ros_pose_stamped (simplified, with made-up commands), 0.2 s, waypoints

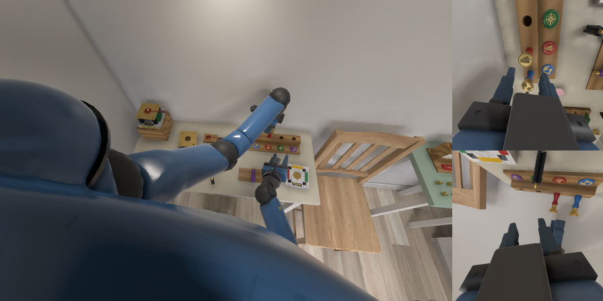R 501 -49 923, 92 -7 -38, -7 94 -35, 39. L 648 52 915, 13 2 -99, -99 -7 -13, 46. Base. Camera 89 26 1643, 43 19 -88, 41 -91 0
right_pose: {position: {x: 0.5010, y: -0.0487, z: 0.9230}, orientation: {x: -0.125, y: 0.821, z: -0.128, w: 0.543}}
right_gripper: {position: 0.0385}
left_pose: {position: {x: 0.6481, y: 0.0521, z: 0.9148}, orientation: {x: -0.729, y: 0.682, z: -0.041, w: 0.050}}
left_gripper: {position: 0.0458}
base: {forward: 0.0000, left: 0.0000, turn_left: 0.000}

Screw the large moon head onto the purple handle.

right_pose: {position: {x: 0.4973, y: -0.0434, z: 0.9165}, orientation: {x: 0.009, y: 0.851, z: -0.074, w: 0.520}}
left_pose: {position: {x: 0.6207, y: 0.0824, z: 0.9101}, orientation: {x: -0.820, y: 0.558, z: -0.084, w: 0.100}}
